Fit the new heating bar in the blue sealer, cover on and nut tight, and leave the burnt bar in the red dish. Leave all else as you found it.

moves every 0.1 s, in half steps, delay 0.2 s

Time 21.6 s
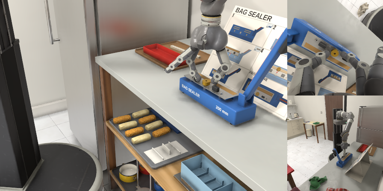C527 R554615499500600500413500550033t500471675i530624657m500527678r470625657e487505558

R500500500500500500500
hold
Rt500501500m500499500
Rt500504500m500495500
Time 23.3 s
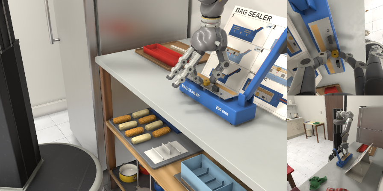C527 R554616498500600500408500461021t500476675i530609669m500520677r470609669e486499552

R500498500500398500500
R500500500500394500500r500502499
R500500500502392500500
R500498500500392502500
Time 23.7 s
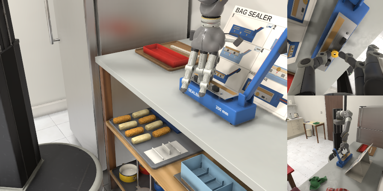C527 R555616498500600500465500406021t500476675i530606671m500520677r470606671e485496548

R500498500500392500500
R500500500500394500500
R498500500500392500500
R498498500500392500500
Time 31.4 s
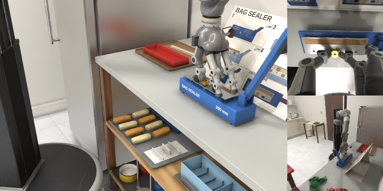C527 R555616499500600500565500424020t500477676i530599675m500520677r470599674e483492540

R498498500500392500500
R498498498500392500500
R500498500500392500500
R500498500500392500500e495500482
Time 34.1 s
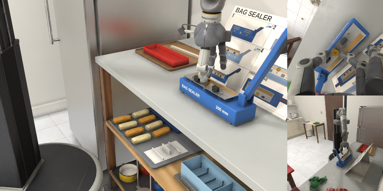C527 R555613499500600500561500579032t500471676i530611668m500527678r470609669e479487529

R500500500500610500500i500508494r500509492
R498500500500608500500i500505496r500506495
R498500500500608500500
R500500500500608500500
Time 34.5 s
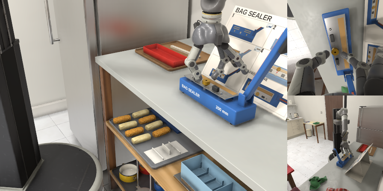C527 R555613499500600500600500506033t500471676i530624657m500527678r470623658e481488535

R500500500500608500500i500502498
R500500500500608500500e510512533
R500500500500608500500
R500500500500608500500i500503497
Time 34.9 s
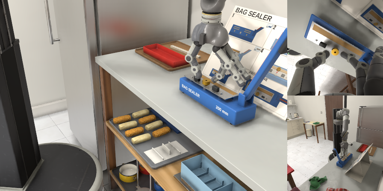C527 R554613498500600500570500429034t500471676i530622659m500528678r470624657e483490541

R498500500500608500500
R500500500500606500500
R500500500498606500500
R498500502498608500500i500504496
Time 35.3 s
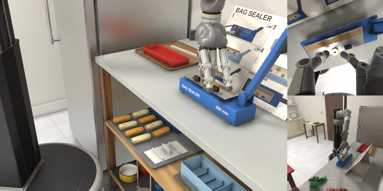C527 R554613498500600500494500400034t500471676i530622659m500528678r470624657e485493547

R500500502500606500500
R500500500500604500500
R500502500500602500500
R500500500500602500500
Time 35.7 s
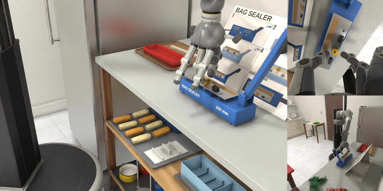C527 R554613499500600500422500438034t500471676i530622659m500528678r470624657e486497552

R500500502500602500500
R500500500500604500500e503526526
R500504500498590500500
R500510502498572500500
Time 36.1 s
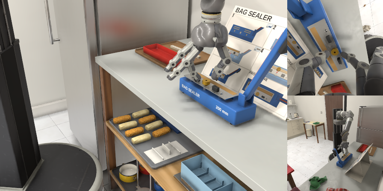C527 R554612499500600501401500513034t500471676i530622659m500528678r470624657e487502557

R500512500500548500500
R500512498500522500500
R498508498500508500500
hold
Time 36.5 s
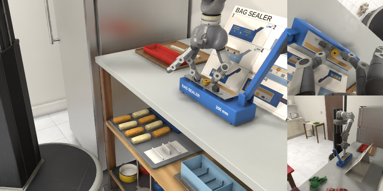C527 R554615499500600500414500550034t500471676i530622659m500528678r470624657e487506559

hold
R500500500
hold
hold
R500500500
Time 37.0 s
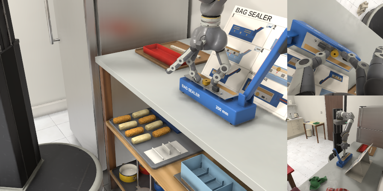C527 R554615499500600500414500551034t500471676i530622659m500528678r470624657e487506559

R500502500
hold
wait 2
R500498500500498500500t500505500i500503498m500495500
hold
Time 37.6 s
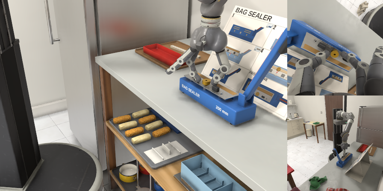C527 R554616499500600500414500551034t500471676i530622659m500528678r470624657e487506559

R500500500500498500500t500505500m500495500
R500500500500496500500t500505500m500495500
R500500500500492500500t500499500m500495500
R500500500500486500500t500501500m500499500
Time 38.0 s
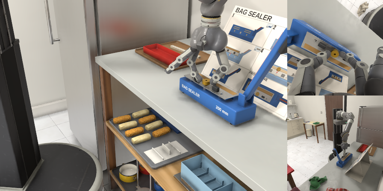C527 R554616499500600500413500549024t500475676i530624657m500522678r470624657e487506559

R498500500500462500500t500504499i500498502m500495498r500499501
R500500500500436500500t500509497i500493506m500490496r500493506
R500500500500416500500t500510496i500493506m500487495
R500500500500404500500t500511496i500492506m500486495r500492506
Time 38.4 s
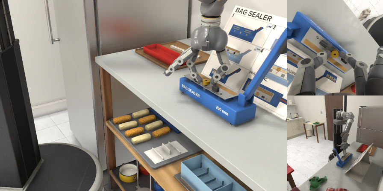C527 R554616499500600500402500521023t500475676i530622659m500521678r470623659e487504557

R500500500500398500500t500510497i500492506r500492506
R500498500500396500500i500492506r500492506
R498498500500398500500i500492505r500492505
R500500500500398500500i500492505r500492505
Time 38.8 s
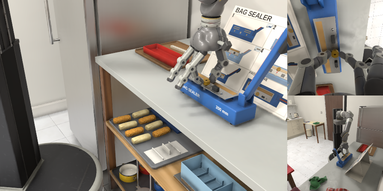C527 R554616498500600500416500446022t500476676i530613667m500521678r470613667e486500553

R500500500500396500500i500492505r500492505
R500498500500394500500i500492505r500492505
R498498500500392502500i500492504r500492504e497490480
R498500500500392502500
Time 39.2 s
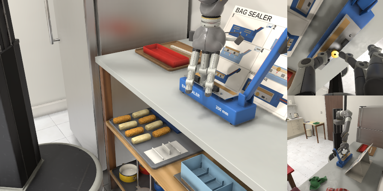C527 R555616498500600500481500402022t500476676i530603673m500521678r470603673e485495547

R500500500502392500500
R500498500502392500500i500497501r500497501
R498498500500392500500
R498500500500392500500
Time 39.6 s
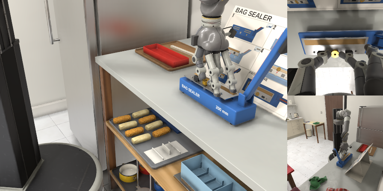C527 R555616499500600500561500421022t500476676i530597675m500521678r470597675e484493542

R500500500500392500500
R500498500500392500500
R500498500500392500500
R500500500500394500500
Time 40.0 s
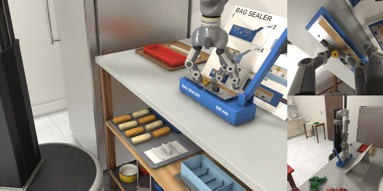C527 R555615499500600500600500494022t500476676i530595676m500521678r470595676e482490536

R500500500500394500500
R498498500500392500500
R498498500500392500500
R500500500500392500500e493500484
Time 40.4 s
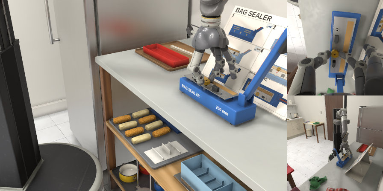C527 R555615499500600500571500570022t500476676i530595676m500521678r470595676e480489530

R500500500500392500500
R500500500500422502500
R500500500500468500500
R500500500500494500500
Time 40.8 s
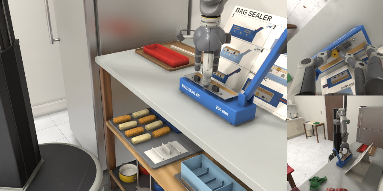C527 R554615499500600500504500600022t500476676i530595676m500521678r470595676e478490526

hold
Rt500509497
Rt500504499m500493498
R500498500t500499500m500500501
R500496500500504500500t500498500m500502500
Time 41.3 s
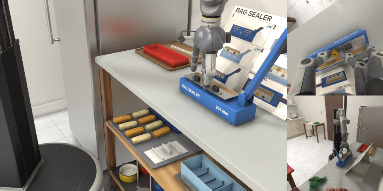C527 R554615499500600500501500600022t500476676i530595676m500521678r470595676e478490525

R500490500500508500500t500497500m500503500
R500488500500522500500t500496500m500503499
R500488500500546500500i500502499m500504500r500502499
R498494500500572500500i500515492m500503500r500515492
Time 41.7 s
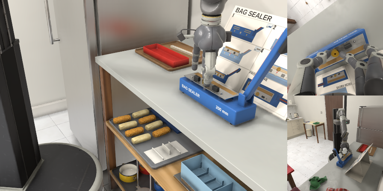C527 R555614499500600500510500599028t500473676i530595676m500524678r470595676e478488526

R500498500500594500500i500517491r500517491
R500500500500604500500i500516490r500516490
R500500500500608500500i500515489r500515489
R500500500500608500500i500512490r500512490
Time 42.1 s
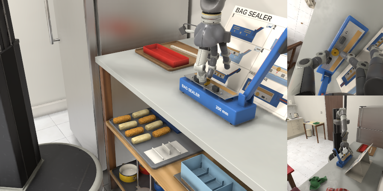C527 R555613499500600500571500571033t500471676i530611667m500527678r470611667e480488530

R500500500500608500500i500509493r500509493
R500500500500608500500
R498500500500608500500
R498500500500608500500
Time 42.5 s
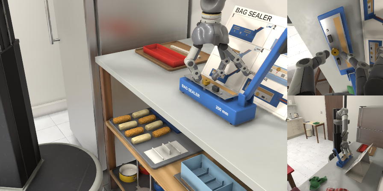C527 R555613499500600500600500494033t500471676i530624657m500527678r470624657e482489536

R500500500500608500500
R500500500500608500500
R500500500500608500500i500501500r500501500
R500500500500608500500
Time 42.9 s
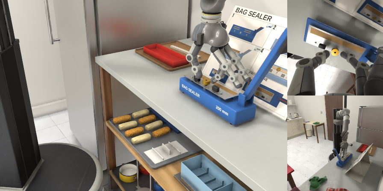C527 R554613498500600500561500421033t500471676i530624657m500527678r470624657e484491542

R500500500500608500500e508518532
R500500500500606500500
R500500502500604500500
R500500500498602500500
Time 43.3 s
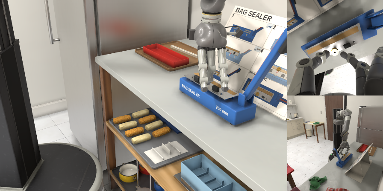C527 R554613498500600500481500402033t500471676i530624658m500527678r470624658e485494548

R498500500498602500500
R498500502500604500500
R500500500500604500500
R500502500500602500500
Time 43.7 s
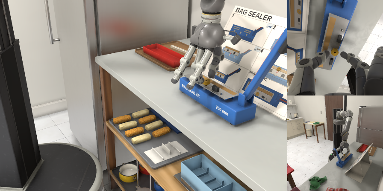C527 R554613499500600500416500446033t500471676i530624658m500527678r470624658e486498554

R500500500500602500500
R500502502500596500500
R500506502498582500500
R500510500498562500500
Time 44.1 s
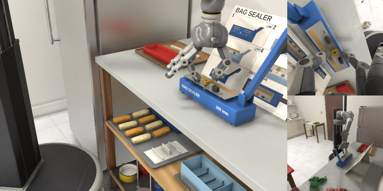C527 R554613499500600501402500522033t500471676i530624658m500527678r470624658e487502557

R500512500500534500500
R500510498500514500500
R498506498
hold
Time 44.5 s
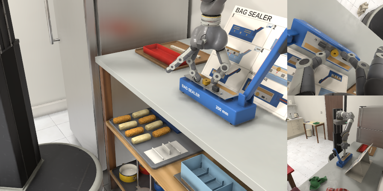C527 R554615499500600500414500551033t500471676i530624658m500527678r470624658e487505558

R500500502
hold
Rt500505500m500495500
R500500500500498500500
Rt500505500m500495500
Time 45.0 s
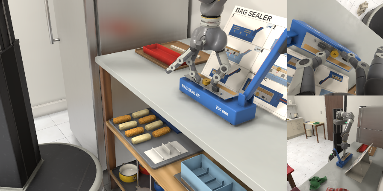C527 R554616499500600500414500551033t500471676i530624658m500527678r470624658e487506559

R500500498500498500500t500502500m500495500
R500500500500496500500t500500499m500495500
R500500500500492500500m500494500
R500500500500480500500t500504499m500496498e500502502
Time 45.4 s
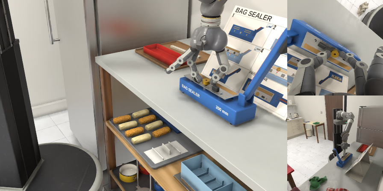C527 R554616499500600500413500550023t500475676i530624658m500521678r470624658e487506558

R500500500500456500500t500509498i500497502m500491496r500497502
R500500500500432500500t500512497i500493506m500486494r500493506
R500498498500414500500i500491508r500491508
R500498498500402500500i500493506r500493506
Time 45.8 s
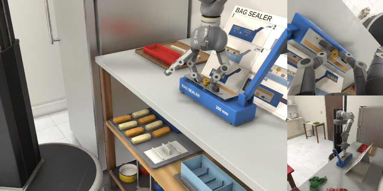C527 R554616499500600500403500526020t500476676i530620661m500520678r470620661e487504558

R500498500500398500500i500494504r500494504
R500500500500396500500i500495503m500485494r500495503
R500498498502396500500
R500498500502396500500
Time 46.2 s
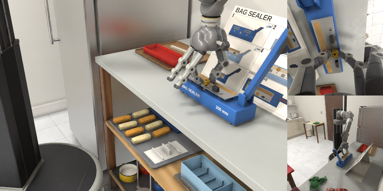C527 R554616499500600499412500452020t500477676i530609669m500520678r470609669e486499553

R500498500500396500500
R500498500500394500500
R500498500500392500500i500505497r500505497
R500498500500392500500
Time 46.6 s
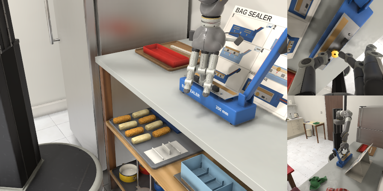C527 R554616498500600500475500403020t500477676i530603673m500520678r470603673e485495547

R500498500500394500500e497494480
R500498500500392500500
R500498502500392500500
R500500502500392500500
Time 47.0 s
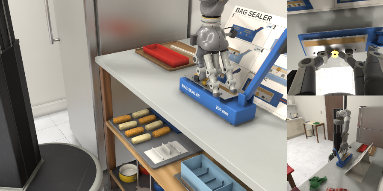C527 R555616498500600500556500417020t500477676i530607671m500520678r470607671e484493543

R500498500500392500500
R498498500500394502500
R500500500500392502500
R500500500500392500500
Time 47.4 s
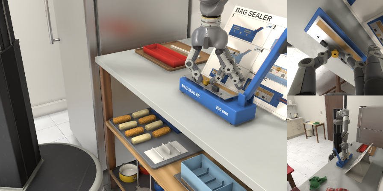C527 R555615499500600500599500487020t500477676i530608670m500520678r470608670e482490536

R498500500500392500500
R498498500500394500500
R498498502500394500500
R498496500500392500500
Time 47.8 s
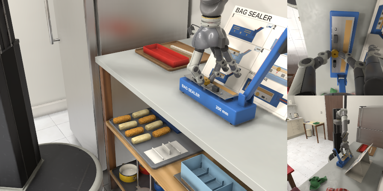C527 R555615499500600500575500566020t500477676i530608670m500520678r470608670e480489530

R498494500500394502500
R500496500500430502500
R500500500500476500500
hold
